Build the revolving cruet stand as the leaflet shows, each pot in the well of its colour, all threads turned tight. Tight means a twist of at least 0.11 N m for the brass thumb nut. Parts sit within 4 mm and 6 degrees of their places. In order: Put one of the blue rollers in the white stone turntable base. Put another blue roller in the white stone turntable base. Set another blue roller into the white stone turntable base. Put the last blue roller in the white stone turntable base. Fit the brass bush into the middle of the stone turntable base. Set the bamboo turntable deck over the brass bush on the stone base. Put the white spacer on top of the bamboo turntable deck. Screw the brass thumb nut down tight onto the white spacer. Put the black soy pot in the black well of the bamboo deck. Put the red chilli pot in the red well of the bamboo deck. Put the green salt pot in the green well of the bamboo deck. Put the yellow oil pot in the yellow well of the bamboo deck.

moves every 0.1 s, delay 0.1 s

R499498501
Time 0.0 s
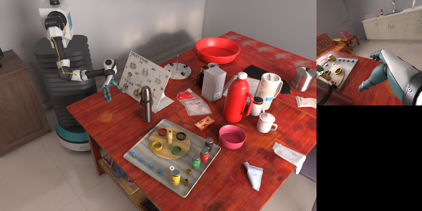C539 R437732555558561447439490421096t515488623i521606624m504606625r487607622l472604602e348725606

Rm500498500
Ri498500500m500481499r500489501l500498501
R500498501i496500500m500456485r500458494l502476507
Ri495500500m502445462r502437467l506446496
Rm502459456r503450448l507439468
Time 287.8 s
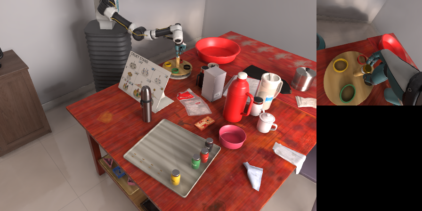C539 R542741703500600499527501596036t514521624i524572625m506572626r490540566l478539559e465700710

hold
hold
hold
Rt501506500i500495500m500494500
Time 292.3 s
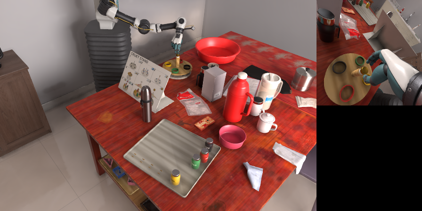C539 R541733703500600500465500406039t514519624i524574625m507574625r490540564l479539559e472699742

R499498501
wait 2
Rt501499501i500502501m500499500
Rt501493502i499510502m499491497
Rt500482502i495521501m498478480
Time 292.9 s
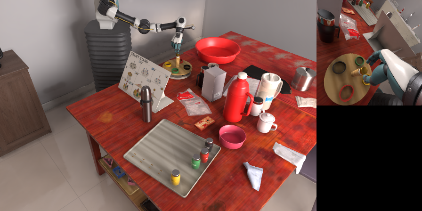C539 R542733703500600500465500406041t515518624i524575626m506573625r490540566l479539559e472698742

Rt500474499i495526498m499472460
Rt500477497i494521496m501481456
Ri495511497m501493472
hold
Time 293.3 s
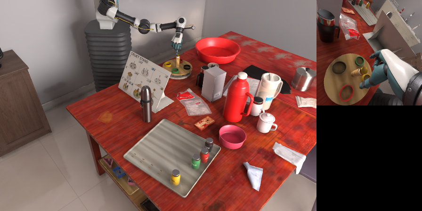C539 R541733703500600500465500406067t515492624i517604624m506544581r490540566l479539559e472698742

Ri499501500m500500497
Rt500499500
R499494496499500499500t500516501i500489502
R501487487499499498500i500488501
R502479477499497496500i500489500
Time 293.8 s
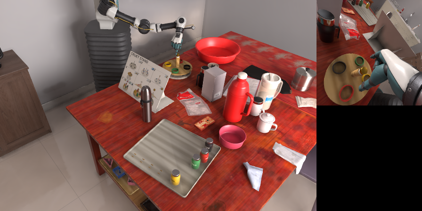C539 R542733703500600500465500406066t515492624i515601625m506544575r490540566l479539559e472699742

R504472468498496494500t500511500i500494499
R503468462498495494500t500507500i500491499
R504466460498495494500t500507500i500489500
R504464460498495493500t500505500i500495500
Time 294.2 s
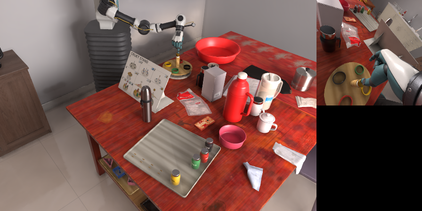C539 R543724691507600498470500405041t515509624i515588626m506544575r490540566l479539559e472698735

R505465460497495493500i500495500
R504466461498495493500t500499500i500498500
R504468464498495494500t500505499i500492499m500500498r500500499l500500499
R503473470498496494500t500502500i500497500m500500499r499500500l500501500
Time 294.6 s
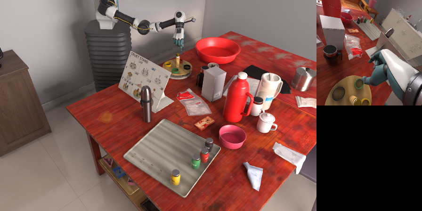C539 R546711674516599496476500403033t515514624i515580625m506544575r490540566l479539559e473693726

R502480478499497496500t501511499i501490499m500500498r500500498l500500499
R501487487499498497500t500499500i500503500m500500501r500500501l500500501
hold
Rr500500501
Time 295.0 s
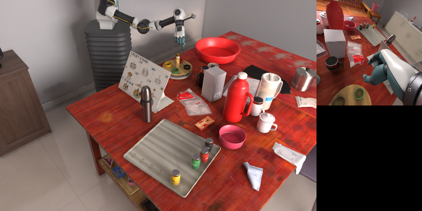C539 R547703664521598496481500402023t516520624i516573625m506544573r490540565l478539559e474689720

hold
hold
hold
B498497502
B494492507
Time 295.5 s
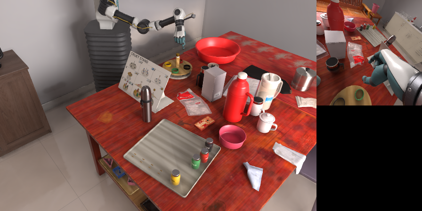C539 R548702664522597495481499402031t515515624i515579625m506544574r490540566l478539560e474689719

B489485513
B485478517
B481472522
R498498499 B477468526
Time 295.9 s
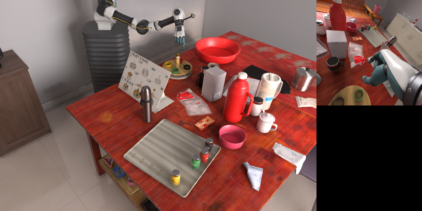C539 R547702664522597496485499401031t515515624i515579625m506544574r490540566l478539560e471690716

B475464529
B474462530
B473460532
B472460532
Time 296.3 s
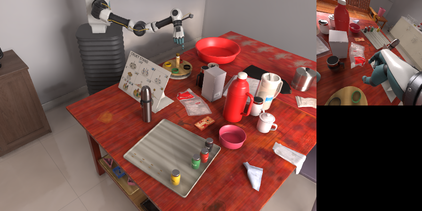C539 R546702662522597498493499400031t515515624i515579625m506544574r490540566l478539560e466689709

B473461531
B474463529
B477466527
B479470524
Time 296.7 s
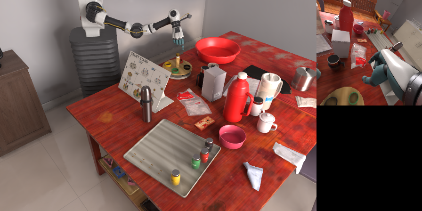C539 R544702660523597500502499400031t515515624i515579625m506544574r490540566l478539560e461689700

B483475520
B486481516
B491487511
B495494506
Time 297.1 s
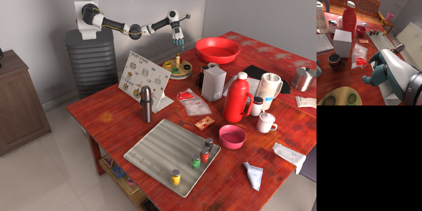C539 R544703659523597501507500400031t515515624i515579625m506544574r490540566l478539560e458689694

hold
hold
hold
hold
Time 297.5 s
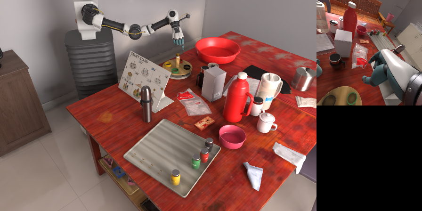C539 R544702660522597501508499400031t515515624i515579625m506544574r490540566l478539560e458689693

hold
hold
hold
hold
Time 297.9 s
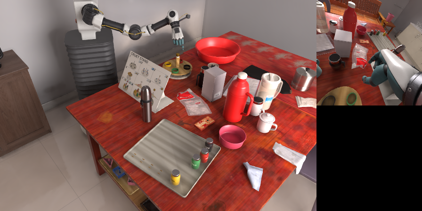C539 R544702659523597501508499400031t515515624i515579625m506544574r490540566l478539560e458689693

hold
B499499500
R498498500 B497498500
B493495501
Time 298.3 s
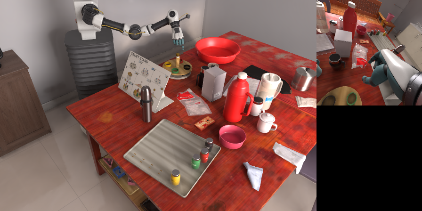C539 R544702659522597501508499400031t515515624i515579625m506544574r490540566l478539560e458689693

B489493502
B486490502
B483488502
B480486503
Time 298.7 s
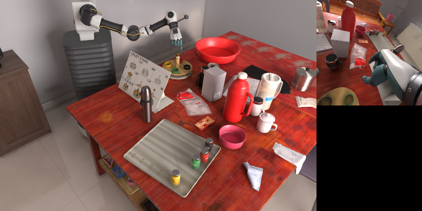C539 R540702656523597501508499400031t515515624i515579625m506544574r490540566l478539560e454690689

B477484504
B474482504
B471480504
B468478504
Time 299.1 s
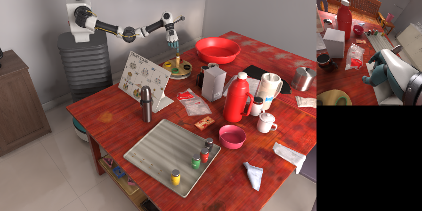C539 R533703649522597501509499400031t515515624i515579625m506544574r490540566l478539560e447689682

B465476504
B463475505
B461473506
B460472506
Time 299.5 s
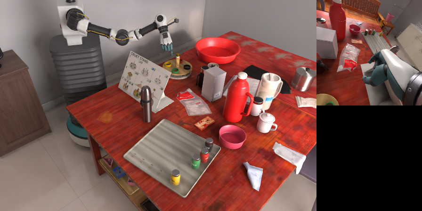C539 R522702638522597502511499401031t515515624i515579625m506544574r490540566l478539560e436689670

B458471506
B456469506
B454468506
B453468506
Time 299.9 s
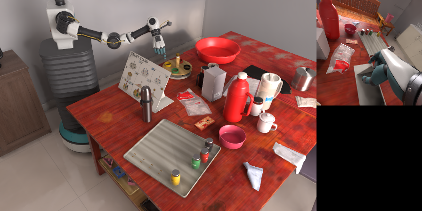C539 R509702625522597502513499401031t515515624i515579625m506544574r490540566l478539560e423689656

B451466507
B451466507
B452466507
B452466507
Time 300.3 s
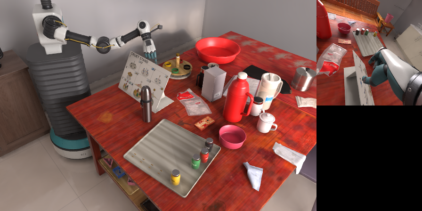C539 R493702607522597503515499401031t515515624i515579625m506544574r490540566l478539560e405689635

B452466507
B451466507
B451466507
B452467507
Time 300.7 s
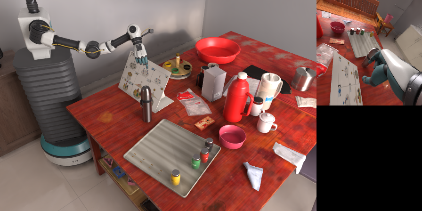C539 R481702594522597503517499401031t515515624i515579625m506544574r490540566l478539560e394689622

B452467506
B455469506
B455469506
B457470506
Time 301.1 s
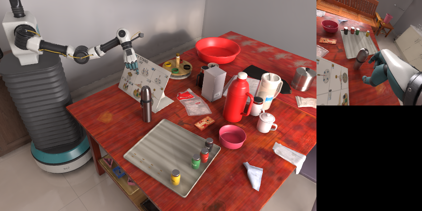C539 R467702579522597504518499402031t515515624i515579625m506544574r490540566l478539560e380689605

B459471506
B461472506
B463474505
B465476505
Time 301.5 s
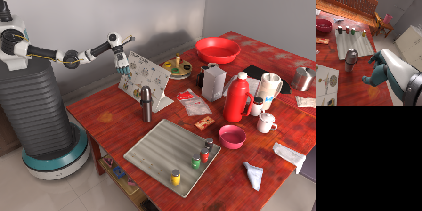C539 R456702566522597504520499402031t515515624i515579625m506544574r490540566l478539560e368689590

B468478505
B471480504
B473482504
B477484503
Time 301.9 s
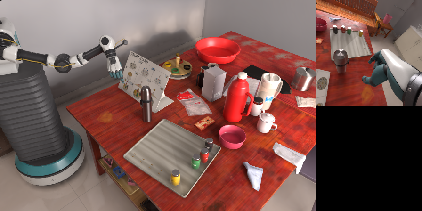C539 R448702555522597504521499402031t515515624i515579625m506544574r490540566l478539560e359689578

B480486503
B483488502
B486490502
B489492502
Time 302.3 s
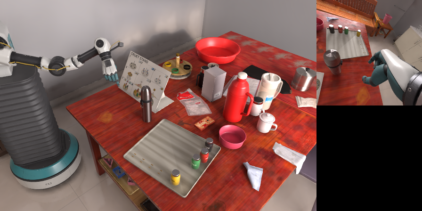C539 R442703548522597504522499402031t515515624i515579625m506544574r490540566l478539560e353689571

B492495501
hold
B499499500
B500497502
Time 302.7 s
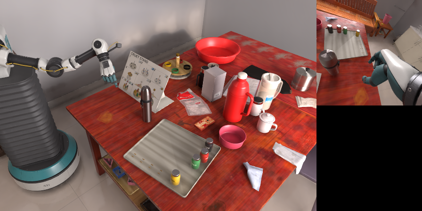C539 R440702546522597505522499402031t515515624i515579625m506544574r490540566l478539560e351689567

B499495503
B498492504
B497489505
B496486507
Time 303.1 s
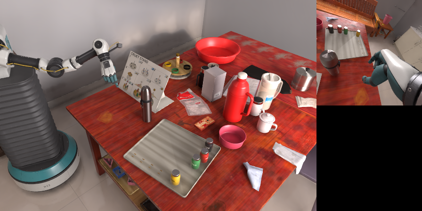C539 R442702546522597505523499403031t515515624i515579625m506544574r490540566l478539560e351689565

B496484509
B496481510
B495478512
B494476513
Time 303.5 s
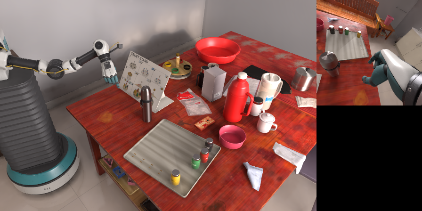C539 R443702544522597505526499403031t515515624i515579625m506544574r490540566l478539560e353689562

B494474514
B494471515
B493468516
B492466517
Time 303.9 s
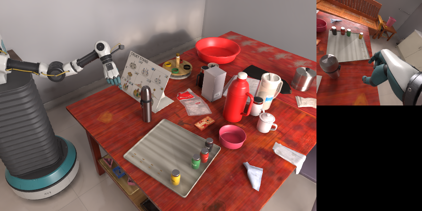C539 R447702540522597506530499404031t515515624i515579625m506544574r490540566l478539560e355689555

B492464519
B491463520
B491461521
B491458522
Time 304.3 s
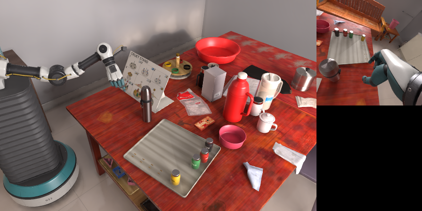C539 R452703535521597507535499406031t515515624i515579625m506544574r490540566l478539560e360689545

B491456523
B490455524
B489453524
B489452525
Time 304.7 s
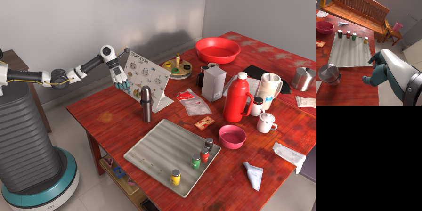C539 R459703531521597509541499409031t515515624i515579625m506544574r490540566l478539560e366689535

B489450526
B489449527
B488447528
B489447528
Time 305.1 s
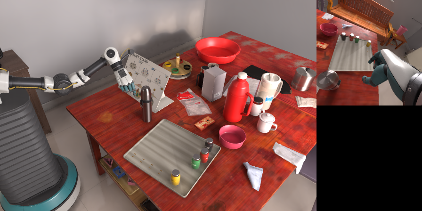C539 R467702525520597510548499412031t515515624i515579625m506544574r490540566l478539560e373689522

B488446528
B488445528
B488445529
B488444530
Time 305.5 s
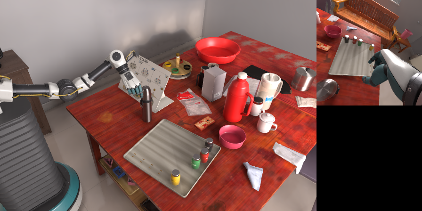C539 R475702520519597512555499416031t515515624i515579625m506544574r490540566l478539560e383689510

B488445529
B488444529
B488444529
B488443530
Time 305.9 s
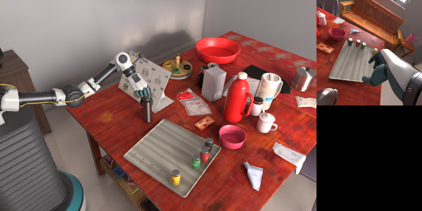C539 R485702516518597513562499421031t515515624i515579625m506544574r490540566l478539560e393689498

B488444529
B488444529
B488446529
B488447528
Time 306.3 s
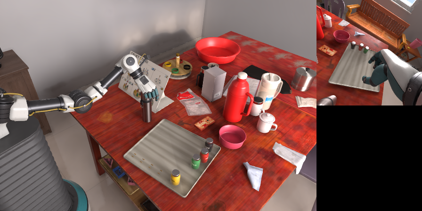C539 R495703512517597515568499427031t515515624i515579625m506544574r490540566l478539560e405689487

B488447528
B489448527
B489449527
B489450526
